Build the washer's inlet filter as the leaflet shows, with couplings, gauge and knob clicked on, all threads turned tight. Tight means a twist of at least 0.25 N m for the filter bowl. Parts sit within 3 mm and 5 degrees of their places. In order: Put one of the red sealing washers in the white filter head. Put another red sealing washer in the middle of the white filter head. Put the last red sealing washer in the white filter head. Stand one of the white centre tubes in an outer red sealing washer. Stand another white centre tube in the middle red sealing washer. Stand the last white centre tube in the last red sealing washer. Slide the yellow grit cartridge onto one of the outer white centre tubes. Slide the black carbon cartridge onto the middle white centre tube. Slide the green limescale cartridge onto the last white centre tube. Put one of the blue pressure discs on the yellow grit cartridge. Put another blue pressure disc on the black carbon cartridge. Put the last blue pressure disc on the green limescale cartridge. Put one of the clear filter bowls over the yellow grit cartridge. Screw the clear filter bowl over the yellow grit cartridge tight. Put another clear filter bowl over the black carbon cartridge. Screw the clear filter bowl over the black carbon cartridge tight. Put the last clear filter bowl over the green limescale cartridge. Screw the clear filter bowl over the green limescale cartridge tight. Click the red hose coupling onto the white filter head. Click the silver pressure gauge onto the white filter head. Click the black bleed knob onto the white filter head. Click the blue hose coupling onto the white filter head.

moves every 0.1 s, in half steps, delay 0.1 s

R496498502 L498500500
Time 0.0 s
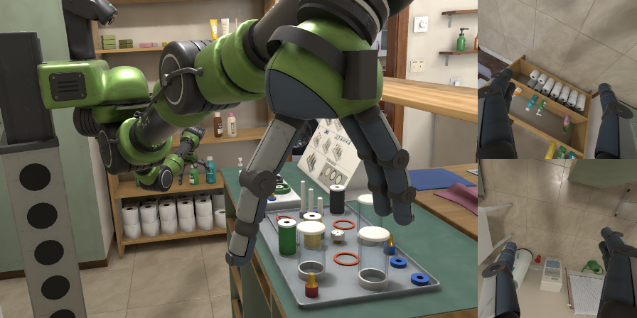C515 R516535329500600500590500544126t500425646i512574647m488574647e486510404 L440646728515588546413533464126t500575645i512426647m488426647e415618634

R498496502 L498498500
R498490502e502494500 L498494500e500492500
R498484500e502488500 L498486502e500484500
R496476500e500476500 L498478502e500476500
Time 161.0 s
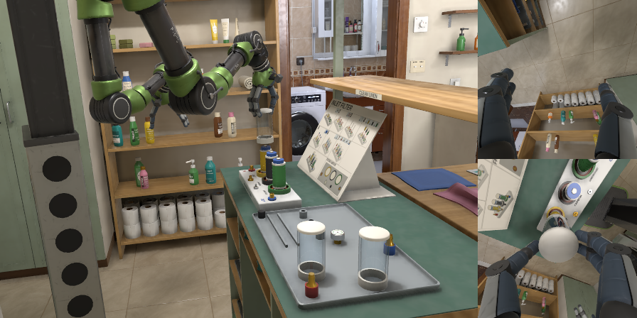C515 R519556613497600497428496430051t500466645i512534647m488534646e468531532 L425574673510598516402507519126t500575645i512426647m488426647e395543589

hold
hold
R501498494
hold
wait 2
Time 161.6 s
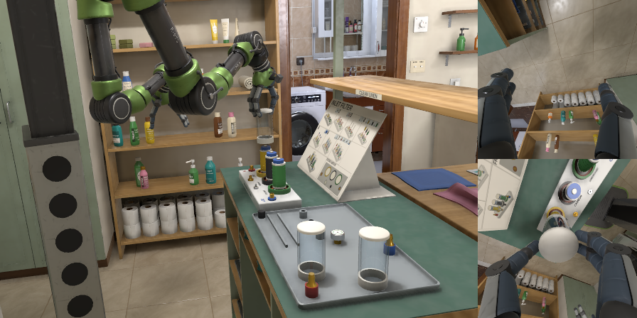C515 R519556613497600497428496430051t500466645i512534647m488534646e468531532 L425574673510598516402507519126t500575645i512426647m488426647e395543589

hold
R500518498
R500542498498500502500
R500570496
R500588496
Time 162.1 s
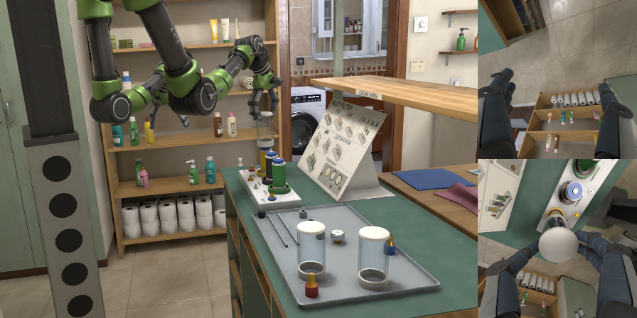C515 R520561613497600496428495430051t500466645i512534647m488534646e468531531 L425574673510598516402507519126t500575645i512426647m488426647e395543589

R498594496
R498588496
R498572498
R498556498
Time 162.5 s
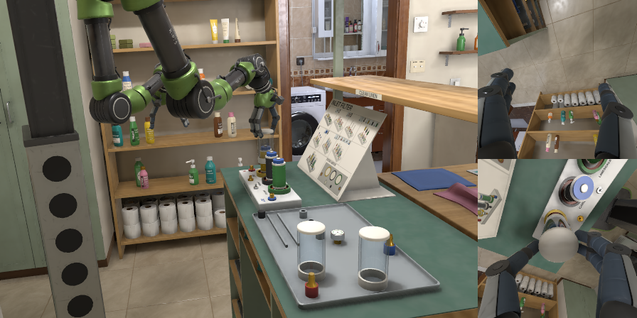C515 R520574613496600496428495430051t500466645i512534647m488534646e467533529 L425574673510598516402507519126t500575645i512426647m488426647e395543589

R498534498
R498516496
hold
hold
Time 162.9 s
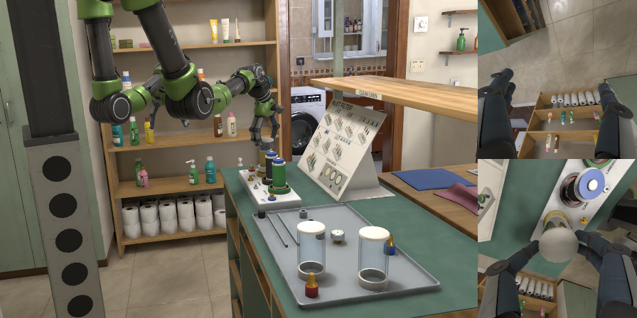C515 R520582613497600496429495430051t500466645i512534647m488534646e466533528 L425574673510598516402507519126t500575645i512426647m488426647e395543589

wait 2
R498500498
R498502498
R498504498
R498504498
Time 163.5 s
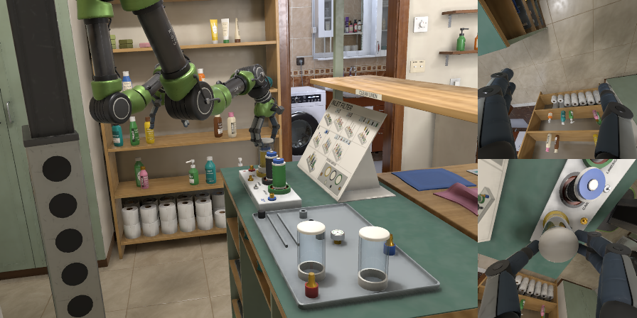C515 R520583613497600496428495430051t500466645i512534647m488534646e466533528 L425574673510598516402507519126t500575645i512426647m488426647e395543589

hold
hold
R500500496
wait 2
R500498496500534500500t500512498i500488498m500488498
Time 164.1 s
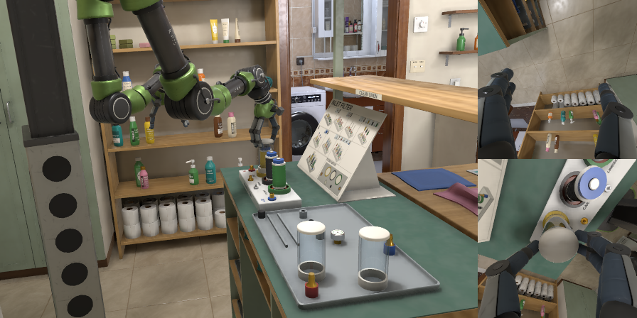C515 R519583613497600496428495430051t500466645i512534647m488534646e466533527 L425574673510598516402507519126t500575645i512426647m488426647e395543589

R500498496500568500500t500511499i500489498m500489498
R500498496500604500500t500510499i500490498m500490498
R500498496500624500500i500491498m500491498
R500498496498634498500i500492498
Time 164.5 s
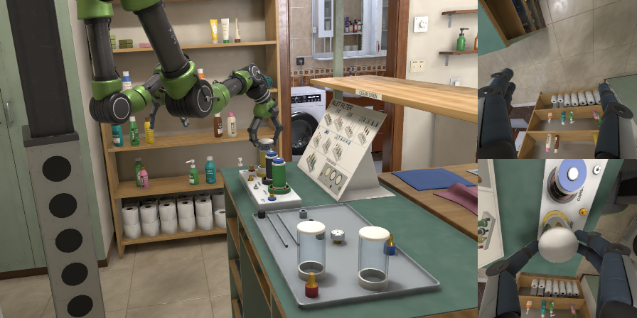C515 R519583613495600497410494456051t500466645i512534647m488534646e466532530 L425574673510598516402507519126t500575645i512426647m488426647e395543589

R500500496498638498500t500510499m500492499
R500498496498640498500t500509499
R501498494500640500500i500493499
R499498494500640500500
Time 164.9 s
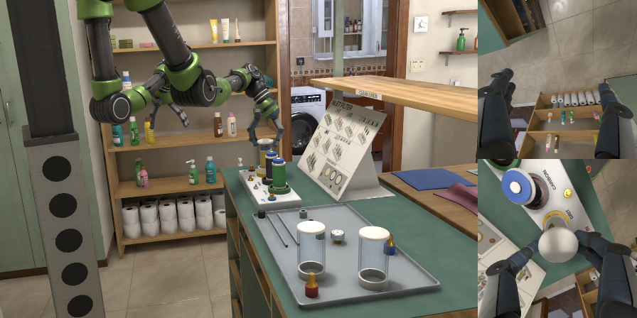C515 R519583612495600502410495543051t500466645i512534646m488534646e468527539 L425574673510598516402507519126t500575645i512426647m488426647e395543589

R499498494498632500500
R500498496498594500500
R500498496
hold
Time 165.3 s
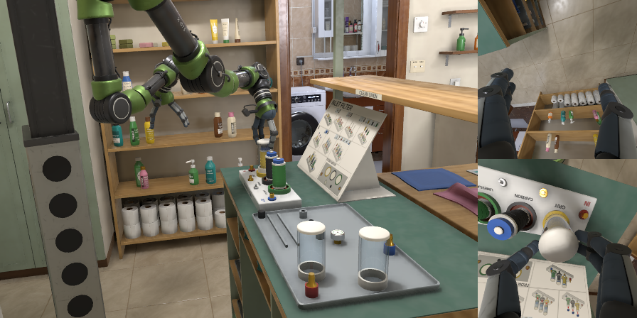C515 R519583612498600504457496590051t500466645i512534646m488534647e474518548 L425574673510598516402507519126t500575645i512426647m488426647e395543589

hold
hold
hold
R500498496500512500500t500504499i500496499m500496499
R500498496500514500500t500499500i500499500m500499500
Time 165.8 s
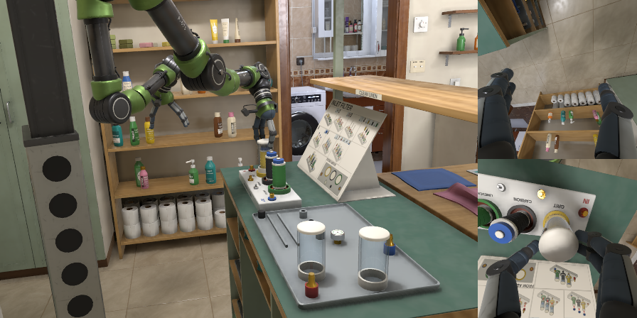C515 R519583612498600504460496592051t500466645i512534646m488534647e475517549 L425574673510598516402507519126t500575645i512426647m488426647e395543589

R500500498502476500500t500498500i500501500m500501500
R500500500502424500500t500497500i500502500m500502500
R500500498502384500500i500502500m500502500
R498498498500366500500
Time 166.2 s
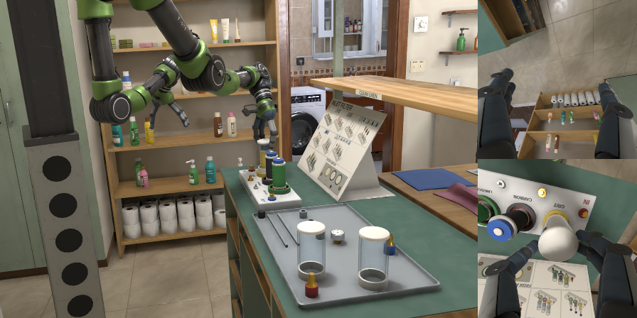C515 R520583612498600504457495590054t500464645i512536647m488535647e474519548 L425574673510598516402507519126t500575645i512426647m488426647e395543589

R500496496500362498500
R500496498500360498500t500499500
R500498498500362498500
R500498498500362498500
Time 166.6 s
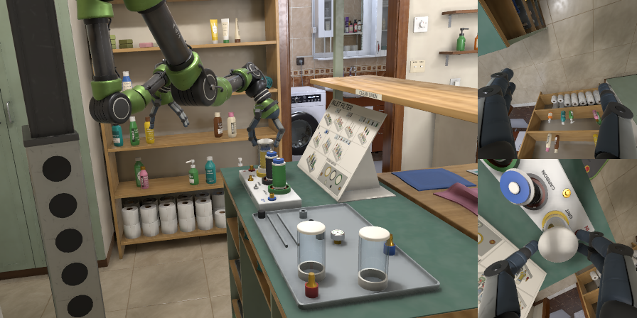C515 R519583612494600501403494525057t500463645i512537647m488537647e468527538 L425574673510598516402507519126t500575645i512426647m488426647e395543589

R500498498502362498500
R500498498502366498500
R500498500504392498500
R500498500504426498500
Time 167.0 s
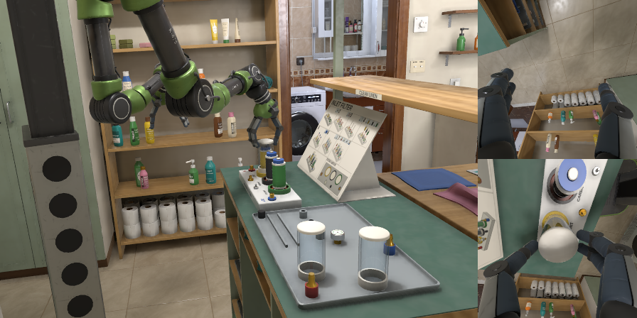C515 R519583613495600496415494447058t500462645i512537647m488537647e466533530 L425574673510598516402507519126t500575645i512426647m488426647e395543589

R498498498502460500500
hold
hold
hold
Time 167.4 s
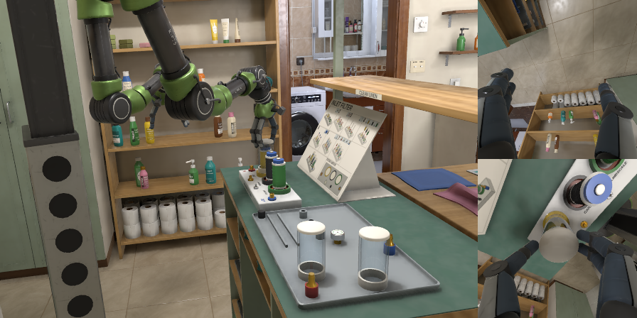C515 R519583613497600496437495423058t500462645i512537647m488537647e466534527 L425574673510598516402507519126t500575645i512426647m488426647e395543589

hold
R500500498500508500500t500504500i500496500m500496500
R500500498500524500500t500505500i500495500m500495500
R500500496500554500500t500505500i500495500m500495500
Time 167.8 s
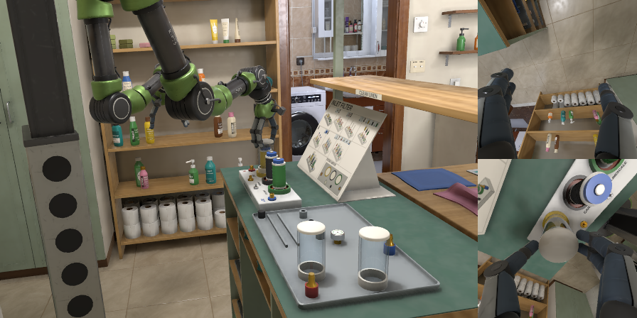C515 R520583613497600495435495424055t500464645i512536647m488536647e466534527 L425574673510598516402507519126t500575645i512426647m488426647e395543589

R498498496500584500500t500501500i500499500m500499500
R500498496500610500500t500503500i500498500m500497500
R500498498500626498500t500507499i500495499m500495499
R500498496500636498500t500510498i500494499m500493499
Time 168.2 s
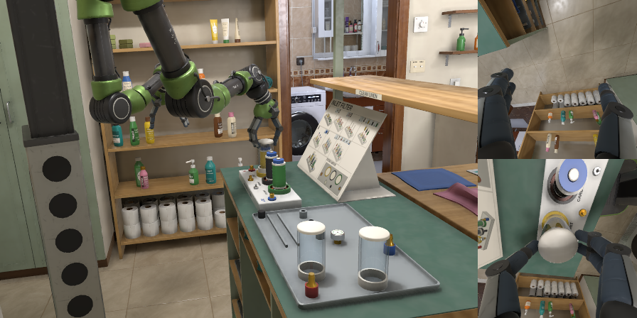C515 R519584612494600497407494463053t500465646i512535647m488535647e466532530 L425574673510598516402507519126t500575645i512426647m488426647e395543589

R500498496500640498500
R500498496498640498500t500510498i500493499m500493499
R498498496498640498500
R498498496498640498500
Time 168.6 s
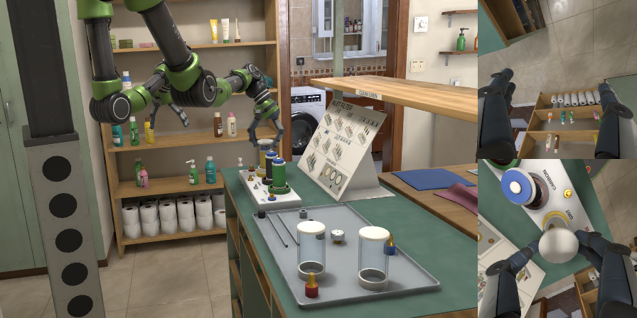C515 R519584612494600502409494542051t500466645i512534647m488534647e468527539 L425574673510598516402507519126t500575645i512426647m488426647e395543589

R498498496498632500500
R500498496498594500500
hold
hold
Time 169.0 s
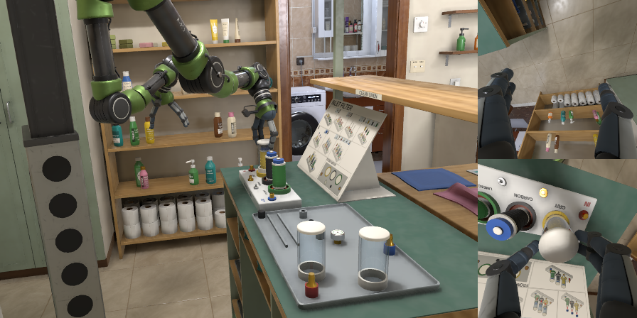C515 R519584612498600505456495590051t500466645i512534646m488534647e474519548 L425574673510598516402507519126t500575645i512426647m488426647e395543589

R500496496500506502500
hold
hold
R500498498
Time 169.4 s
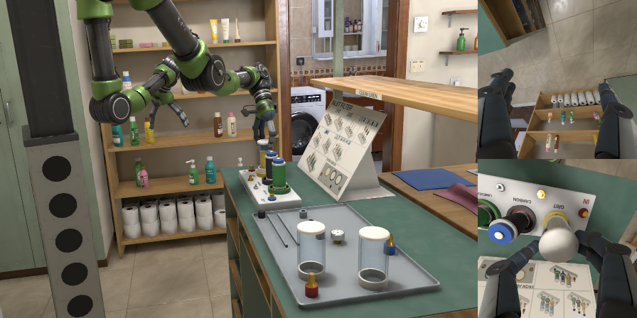C515 R519584612498600504460495592051t500466645i512534647m488534647e474518549 L425574673510598516402507519126t500575645i512426647m488426647e395543589

hold
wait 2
R500498498500510500500t500504499i500496499m500496499
R500498498500514500500t500499500i500499500m500499500
R502498498500474500500t500498500i500502500m500502500
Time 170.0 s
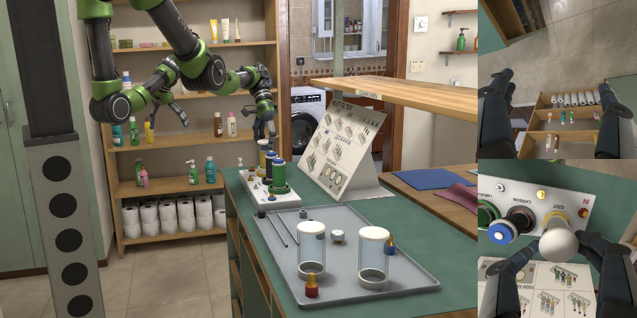C515 R519584612498600504461495592051t500466645i512535647m488534647e475517549 L425574673510598516402507519126t500575645i512426647m488426647e395543589

R502498500500424500500t500498500i500503500m500503500
R500498498500382500500t500498500
R498498498500366500500m500501500
R498498496500362500500i500499500
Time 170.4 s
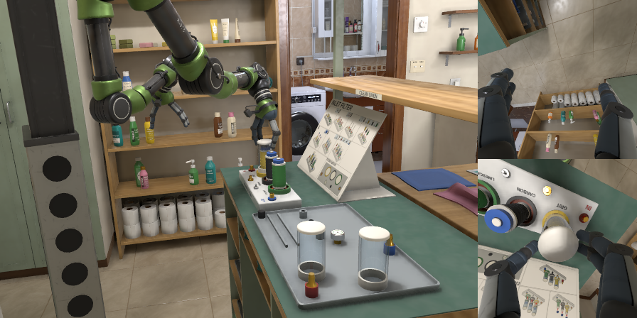C515 R520584613496600504435495576056t500464645i512537647m488537647e472521546 L426574673510598516402507519126t500575645i512426647m488426647e395543589

R500498498500362498500t500499500i500499500
R500498498500362498500
R500498498502360498500
R498498498502360500500
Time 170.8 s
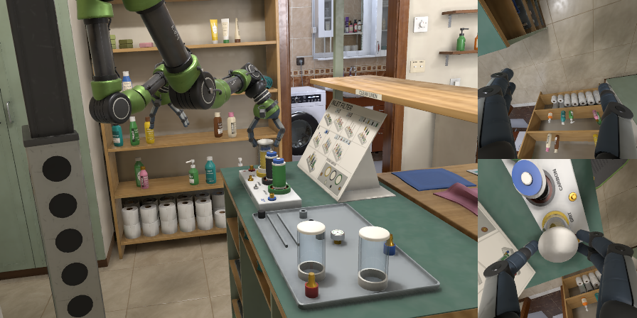C515 R519584613494600499400494505057t500463645i512537647m488537647e467529536 L425574673510598516402507519126t500575645i512426647m488426647e395543589

R498498498502366498500
R500498500504394498500
R500498500504428498500
R500498498502460500500
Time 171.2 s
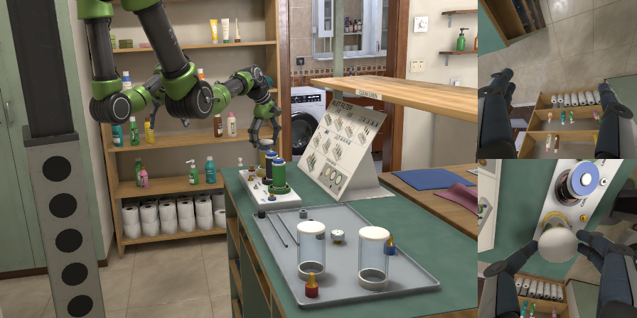C515 R519584613496600495425494434057t500462645i512537647m488537647e466533528 L425574673510598516402507519126t500575645i512426647m488426647e395543589

hold
hold
hold
hold
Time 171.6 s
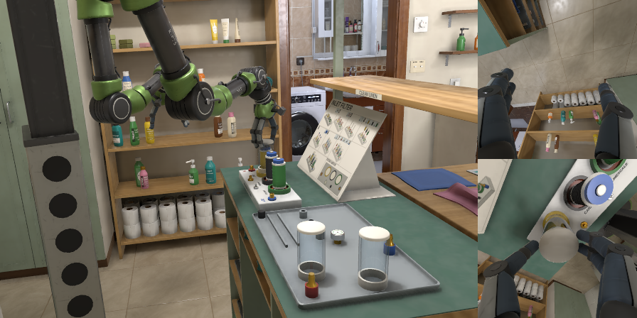C515 R520584613497600496438495422057t500462645i512537647m488537647e466534527 L425574673510598516402507519126t500575645i512426647m488426647e395543589

R498498498500510500500t500504500i500496500m500496500
R498498498500524500500t500505500i500495500m500495500
R498500496500554500500i500495500m500495500
R500500496500584500500t500501500i500499500m500499500
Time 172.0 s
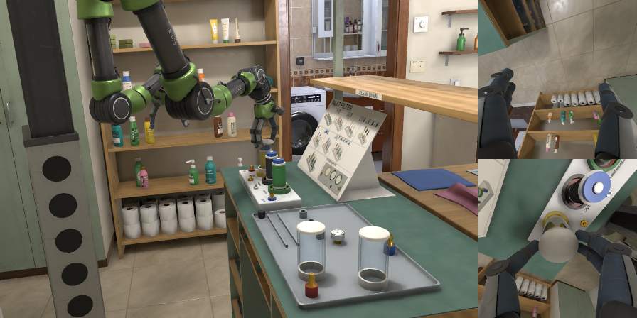C515 R519584613497600496434495425053t500465645i512535647m488535647e466534527 L425574673510598516402507519126t500575645i512426647m488426647e395543589

R500500496500612500500t500504500i500498500m500498500
R500500496500628498500t500508499i500495499m500495499
R500498496500636498500t500510498i500494499m500493499
R500498496500638498500i500494499
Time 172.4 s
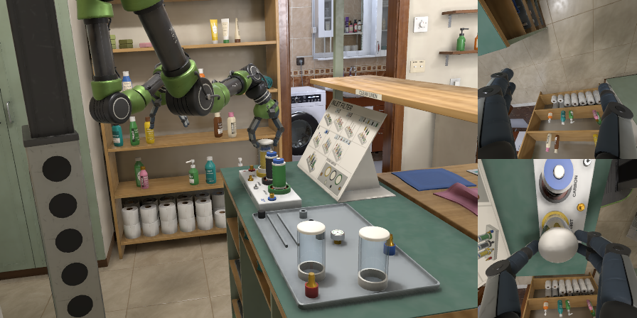C515 R519584612494600498404494473052t500465645i512534647m488534647e466531532 L425574673510598516402507519126t500575645i512426647m488426647e395543589

R500498496498640498500i500493499m500493499
R498498496498640498500
R498498496498640500500
R498498496498632500500
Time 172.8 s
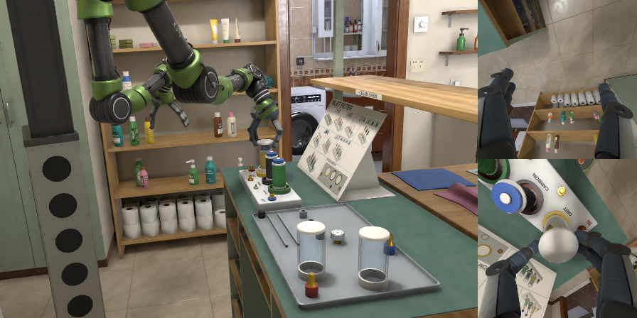C515 R519584612496600503420494559051t500466645i512534646m488534647e469525542 L425574673510598516402507519126t500575645i512426647m488426647e395543589

R500498496498594500500
R500498496498550500500
hold
hold
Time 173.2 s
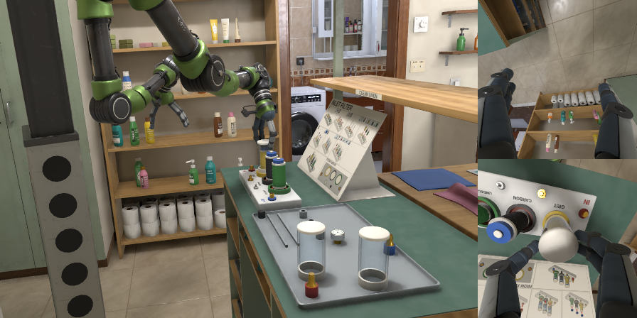C515 R519584612498600504458495590051t500466645i512534646m488534646e474518549 L425574673510598516402507519126t500575645i512426647m488426647e395543589

hold
hold
R500498498500512502500t500504500i500496500m500496500
R500498498500514502500t500499500i500499500m500499500
R500498498500476502500t500498500i500501500m500502500
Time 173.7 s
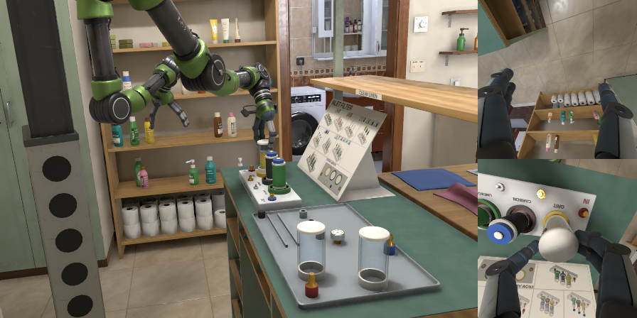C515 R519584612498600504461495592051t500466645i512534647m488534647e475517549 L425574673510598516402507519126t500575645i512426647m488426647e395543589

R502498498502424500500t500497500i500503500m500503500
R500498498502382500500
R498498498500366500500t500499500m500501500
R498498498500362498500
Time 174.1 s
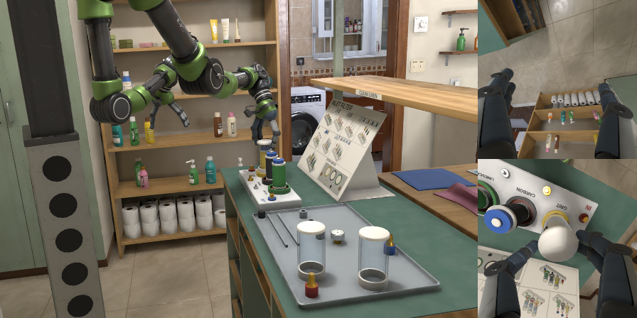C515 R520584612496600504435494576056t500463645i512537647m488536647e472521546 L426574673510598516402507519126t500575645i512426647m488426647e395543589

R500498498500362498500
R500498498500360498500t500499500
R500498498502360498500
R500498498502360498500
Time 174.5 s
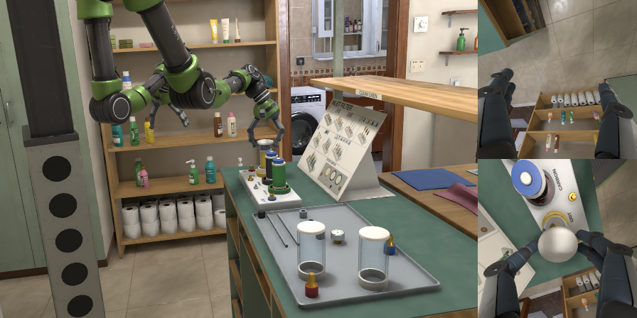C515 R519584613494600499400494505057t500463645i512537647m488537647e467529536 L425574673510598516402507519126t500575645i512426647m488426647e395543589

R500498498502366498500
R500498500502394498500
R500498500504428498500
R498498498502462500500
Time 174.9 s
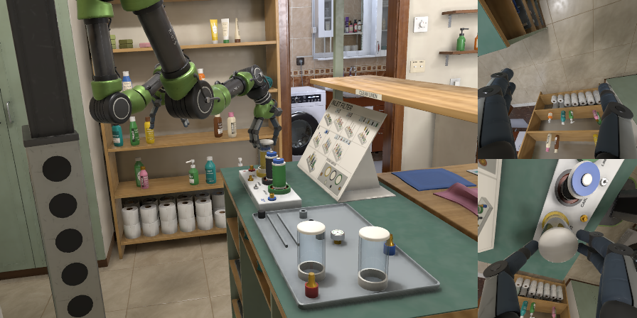C515 R519584613496600495425494434058t500462645i512537647m488537647e466533528 L425574673510598516402507519126t500575645i512426647m488426647e395543589

R500498498502482500500
hold
hold
hold
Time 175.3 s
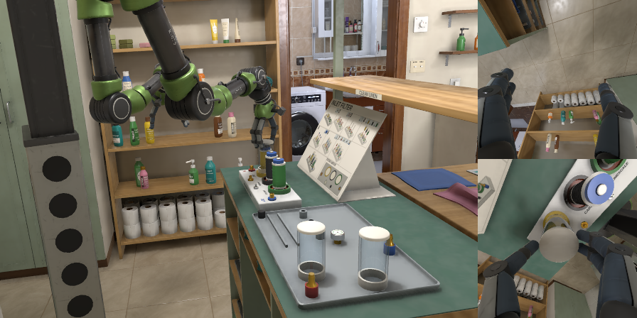C515 R520584613498600496438495422058t500462645i512537647m488537647e466534527 L425574673510598516402507519126t500575645i512426647m488426647e395543589

hold
R498498496500510500500t500505500i500495500
R498498496500524500500
R498500496500554500500t500505500i500495500
R498500496500584500500t500501500i500499500
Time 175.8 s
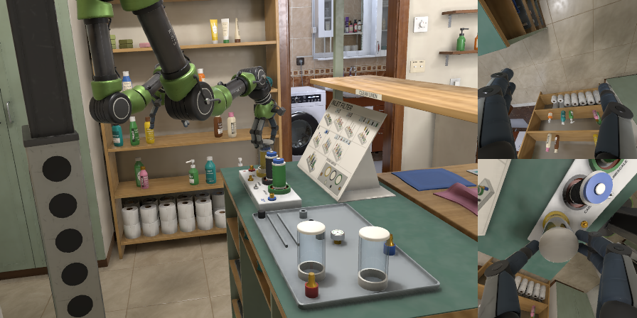C515 R520584613497600496434495425054t500465645i512535647m488537647e466534527 L425574673510598516402507519126t500575645i512426647m488426647e395543589

R500500496500612500500t500504500i500497500m500497500
R500500496500628500500t500507499i500495499m500494499
R500500496500636498500t500509498i500493499m500493499
R500500496498638498500
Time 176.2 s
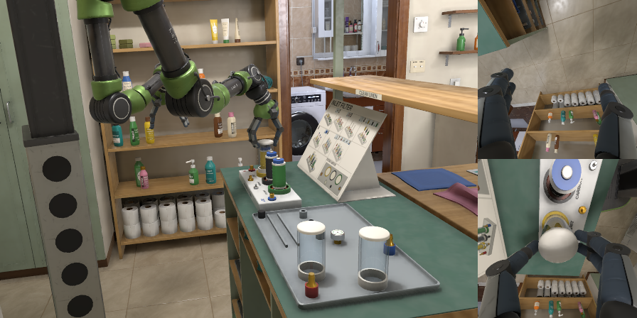C515 R519584612494600498404494473052t500466645i512534647m488535647e466531532 L425574673510598516402507519126t500575645i512426647m488426647e395543589

R498498496498640498500t500509498i500492498m500494499
R498498496498640500500i500492499
R498498496498640500500t500509499
R498498496498632500500
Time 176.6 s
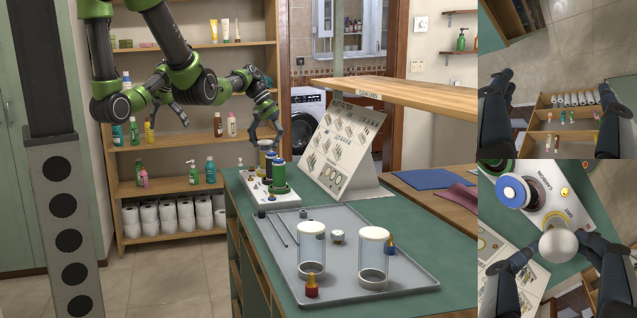C515 R519584612495600503414494551051t500466645i512533646m488534646e469525542 L425574673510598516402507519126t500575645i512426647m488426647e395543589

R498498496498594500500
R500496496498552500500
hold
hold
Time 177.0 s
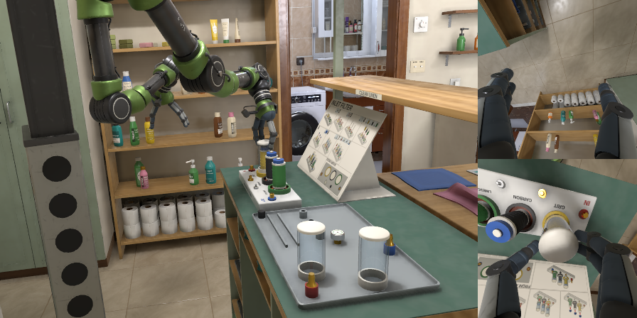C515 R519584612498600504458495591051t500466645i512534647m488534646e474518549 L425574673510598516402507519126t500575645i512426647m488426647e395543589

hold
hold
R500498498500510502500t500504499i500496499m500497499
R500498498500512500500t500499500i500499500m500499500
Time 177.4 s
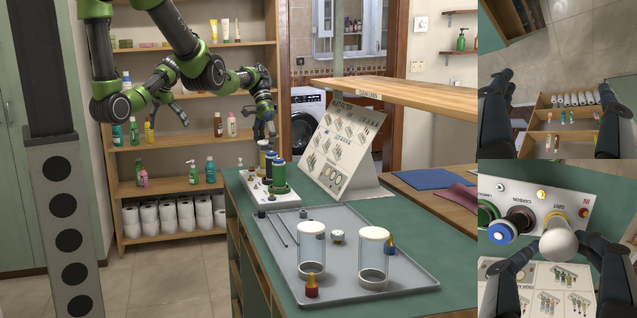C515 R519584612498600504461495592051t500467645i512534647m488535646e474517549 L425574673510598516402507519126t500575645i512426647m488426647e395543589

R500498498500474500500t500498500i500501500m500501500
R500498500502424500500t500497500i500503500m500503500
R500498498500384502500
R498498498500366500500m500502500
